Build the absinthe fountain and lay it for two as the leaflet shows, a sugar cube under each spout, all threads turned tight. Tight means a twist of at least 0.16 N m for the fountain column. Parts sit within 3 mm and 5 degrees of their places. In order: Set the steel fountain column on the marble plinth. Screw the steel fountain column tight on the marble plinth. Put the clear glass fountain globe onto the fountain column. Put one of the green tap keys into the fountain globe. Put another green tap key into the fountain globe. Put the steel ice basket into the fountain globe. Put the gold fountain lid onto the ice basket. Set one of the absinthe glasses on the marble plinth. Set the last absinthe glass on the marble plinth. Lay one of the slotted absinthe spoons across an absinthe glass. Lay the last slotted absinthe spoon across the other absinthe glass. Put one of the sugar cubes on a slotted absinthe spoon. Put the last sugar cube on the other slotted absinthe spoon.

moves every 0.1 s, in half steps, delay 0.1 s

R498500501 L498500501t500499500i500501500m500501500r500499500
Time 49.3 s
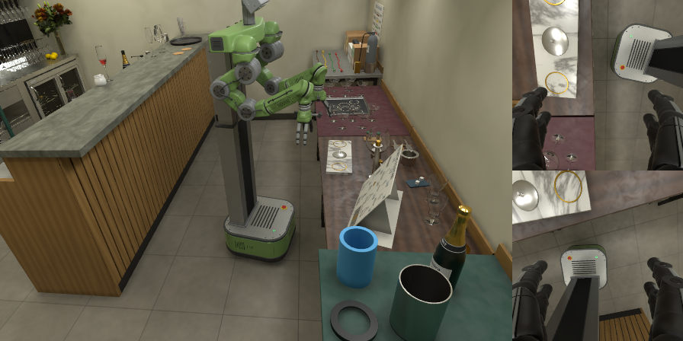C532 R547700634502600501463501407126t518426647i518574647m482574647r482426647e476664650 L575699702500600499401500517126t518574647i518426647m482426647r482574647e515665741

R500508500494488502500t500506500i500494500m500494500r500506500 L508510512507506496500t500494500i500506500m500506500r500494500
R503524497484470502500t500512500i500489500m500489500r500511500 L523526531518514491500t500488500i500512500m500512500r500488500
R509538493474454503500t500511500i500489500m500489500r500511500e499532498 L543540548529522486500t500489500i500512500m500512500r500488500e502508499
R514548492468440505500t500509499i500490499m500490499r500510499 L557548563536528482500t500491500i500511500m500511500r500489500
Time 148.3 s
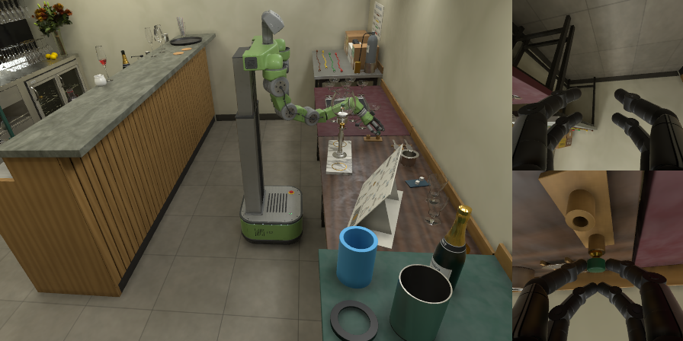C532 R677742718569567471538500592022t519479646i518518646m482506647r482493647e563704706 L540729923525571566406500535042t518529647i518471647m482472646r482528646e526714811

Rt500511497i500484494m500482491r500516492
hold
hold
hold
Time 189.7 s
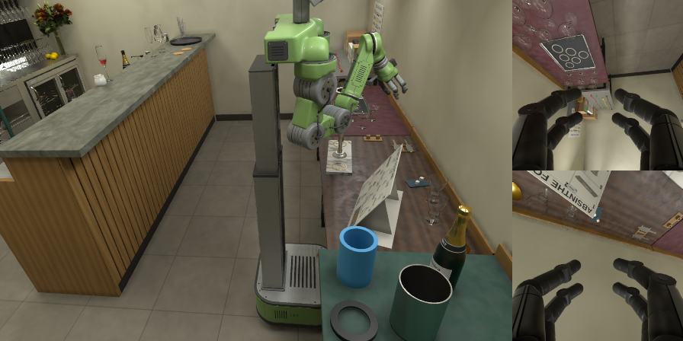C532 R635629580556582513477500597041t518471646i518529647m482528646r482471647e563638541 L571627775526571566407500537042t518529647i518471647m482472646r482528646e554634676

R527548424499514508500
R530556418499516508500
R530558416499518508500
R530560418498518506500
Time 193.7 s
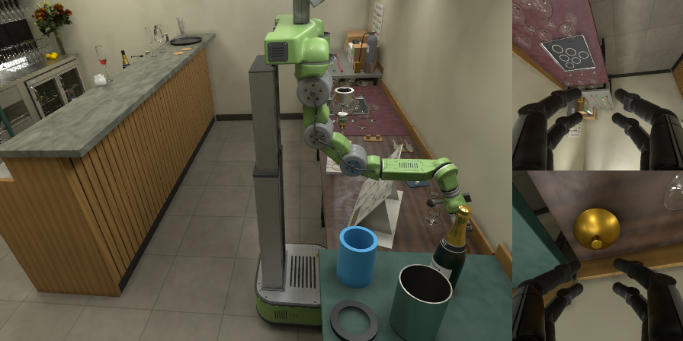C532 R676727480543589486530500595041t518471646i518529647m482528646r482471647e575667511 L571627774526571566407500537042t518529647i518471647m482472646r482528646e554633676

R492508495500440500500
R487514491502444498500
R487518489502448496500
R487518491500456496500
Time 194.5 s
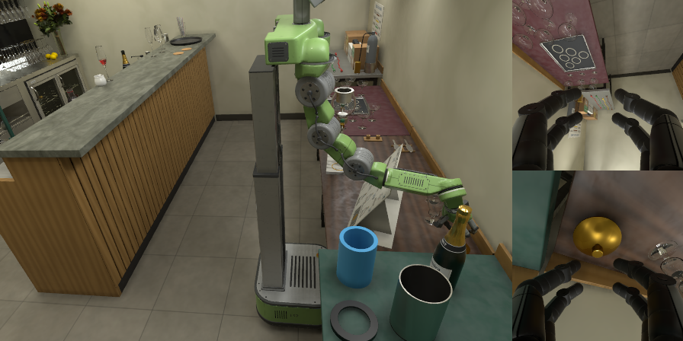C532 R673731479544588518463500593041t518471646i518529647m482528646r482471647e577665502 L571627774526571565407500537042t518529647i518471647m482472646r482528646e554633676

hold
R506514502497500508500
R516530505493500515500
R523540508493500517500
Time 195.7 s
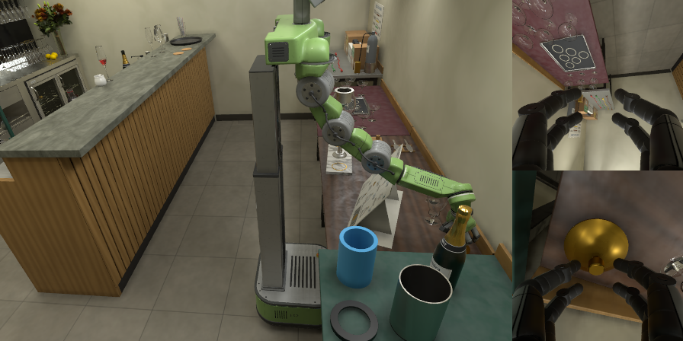C532 R678745482532594513463500593041t518471646i518529647m482528646r482471647e592658500 L571627774526571566407500537042t518529647i518471647m482472646r482528646e554633676

R502498498t500502500i500497500m500498500r500503500
Rt500504500i500495500m500495500r500505500
Ri500495500r500505500
Rt500504500i500495500m500495500r500505500
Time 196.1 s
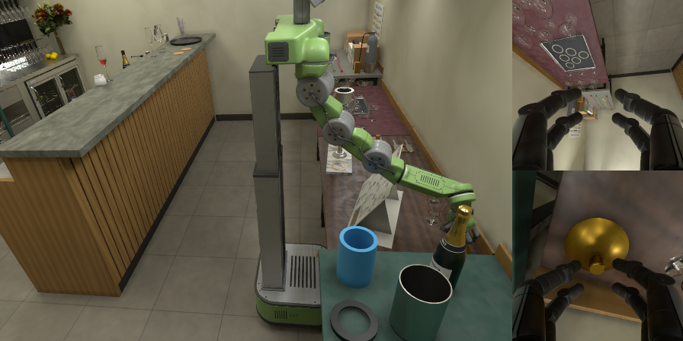C532 R679745482532594513463500593037t518473646i518526647m482527646r482473647e592658500 L571627774526571565407500537042t518529647i518471647m482472646r482528646e554633676

Rt500504500i500495500m500495500r500505500
Rt500504500i500495500m500495500r500505500
Rt500504500i500495500m500495500r500505500
Rt500504501i500495500m500495500r500505500
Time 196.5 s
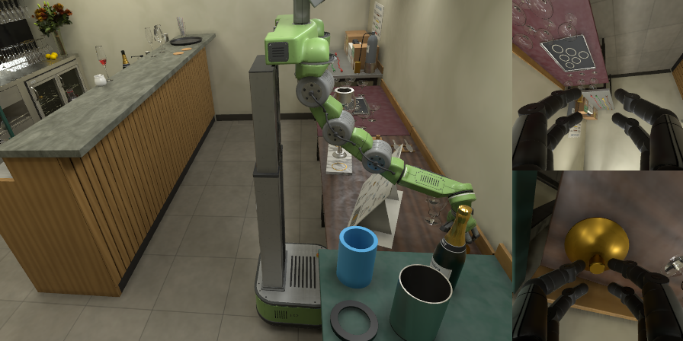C532 R679744481532594513463500593026t518478646i518520647m482521646r482479647e592658500 L571627774526571566407500537042t518529647i518471647m482472646r482528646e554633676

Rt500504501i500495500m500495500r500505500
Rt500504500i500495500m500495500r500505500
Rt500501500i500500499m500495500r500505500
Ri500500499m500495500r500505500
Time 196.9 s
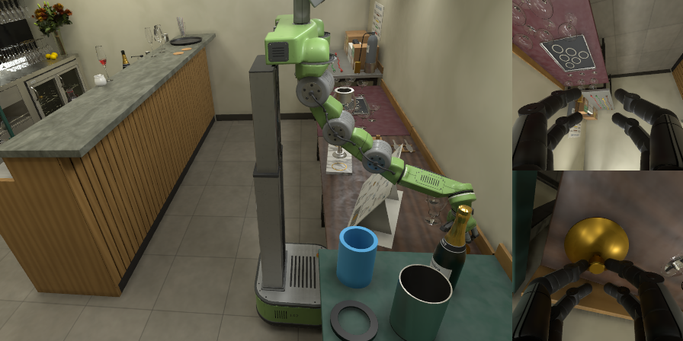C532 R679744481532594513463500593019t518482647i518517647m482515646r482485647e592658500 L571627774526571565407500537042t518529647i518471647m482472646r482528646e554633676

Rm500495500r500505500
Rm500495500r500505500
Rm500495500r500505500
Rm500495500r500505500
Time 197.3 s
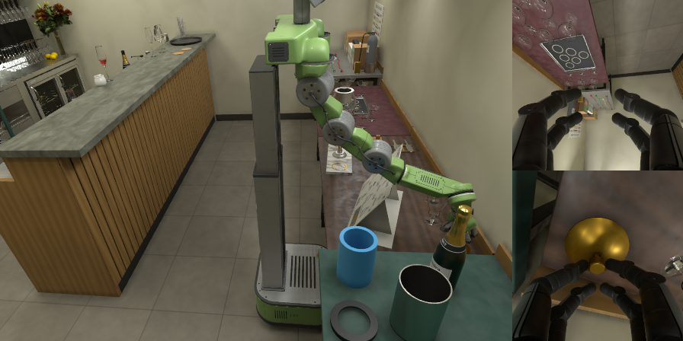C532 R679744481532594513463500593020t518482647i518518647m482509647r482491647e592658500 L571627774526571566407500537042t518529647i518471647m482472646r482528646e554633676

Rt500505498i500494498m500495497r500505497
Rt500512495i500484494m500486492r500514492
Rt500518492i500475489m500478487r500523486
Rt500518492i500474488m500477487r500523486
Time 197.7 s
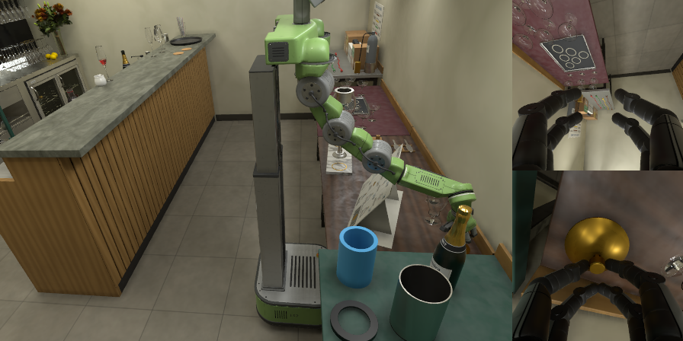C532 R679744482532594513463500593017t518483646i518516646m482506646r482494646e592658500 L571627774526571566407500537042t518529647i518471647m482472646r482528646e554633676

Ri500475488
hold
hold
R498494498
R498488498
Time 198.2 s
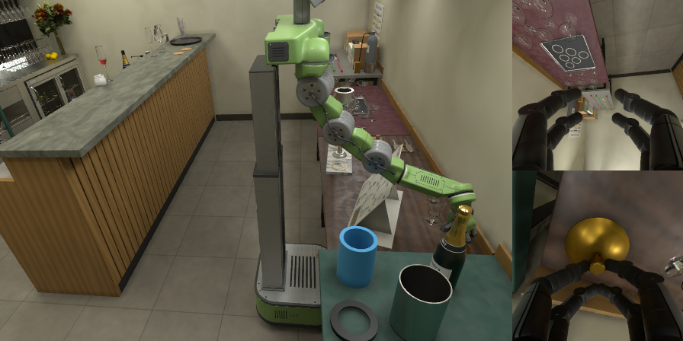C532 R679745481532594513463500593015t518484646i518515646m482505645r482495645e592658500 L571627774526571566407500537042t518529647i518471647m482472646r482528646e554633676

R498480498
R496474500
R498468498498500500500
R498466498
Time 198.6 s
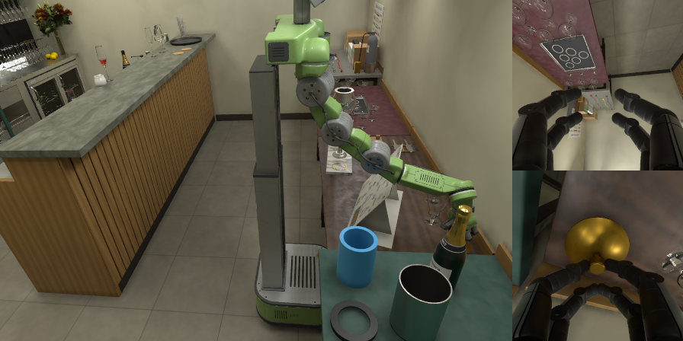C532 R679741481532594513463500593015t518484646i518515646m482505645r482495645e591658501 L571627774526571566407500537042t518529647i518471647m482472646r482528646e554633676

R498470498
R498476500
hold
hold
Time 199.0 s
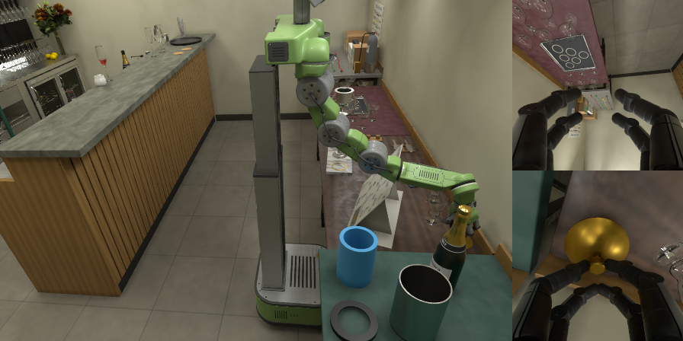C532 R679735481532594512463501593015t518484646i518515646m482505645r482495645e589659502 L571627774526571566407500537042t518529647i518471647m482472646r482528646e554633676

R498498498
hold
R496494500
R497474510500498500500
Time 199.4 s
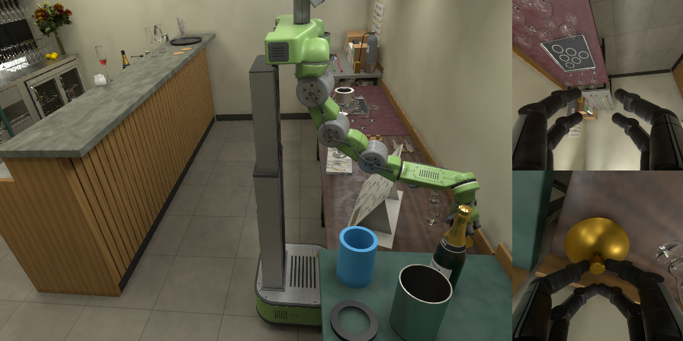C532 R679734481532594512463501593015t518484646i518515646m482505645r482495645e589659502 L571627774526571566407500537042t518529647i518471647m482472646r482528646e554633676

R496448522
R494428532500496500500
R493416539500494500500
R493408543500494500500
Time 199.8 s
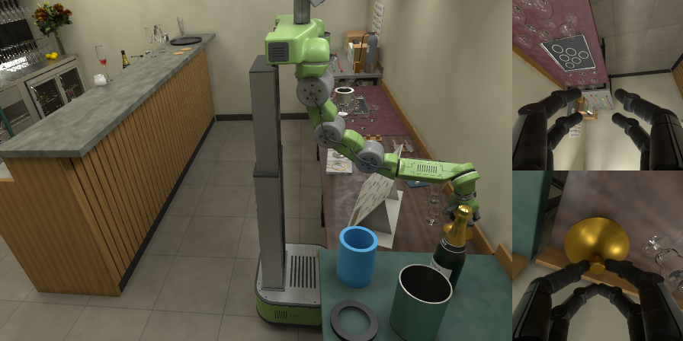C532 R678725486532594512461501592015t518484646i518515646m482505645r482495645e586659505 L571627774526571566407500537042t518529647i518471647m482472646r482528646e554633676

R493406547502494502500
R491406549502492502500
R491406549502492502500
R490408551502492500500
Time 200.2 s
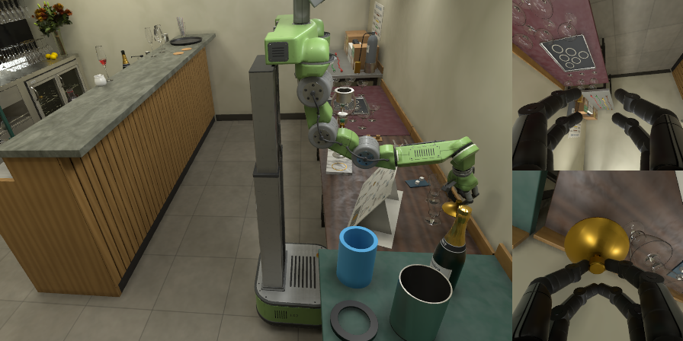C532 R677705496531594514457501590015t518484646i518515646m482505645r482495645e584657509 L571627774526571566407500537042t518529647i518471647m482472646r482528646e554633676

R490408553502492500500
R488410553500492502500
R486410557500492502500
R486412559502492502500
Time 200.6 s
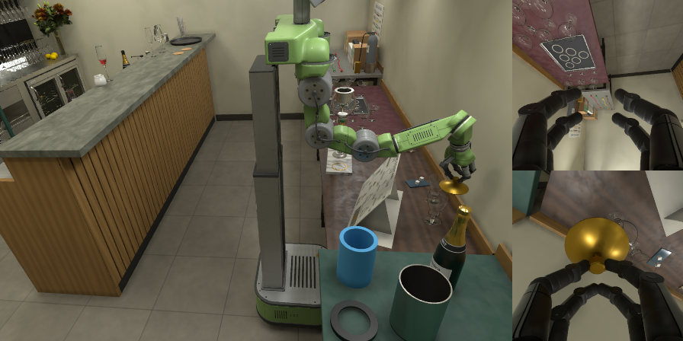C532 R675686507531594515452501588015t518484646i518515646m482505645r482495645e584651512 L571627774526571566407500537042t518529647i518471647m482472646r482528646e554633676

R486416559502492502500
R484418563500492502500
R483418565500490500500
R481420568502490500500
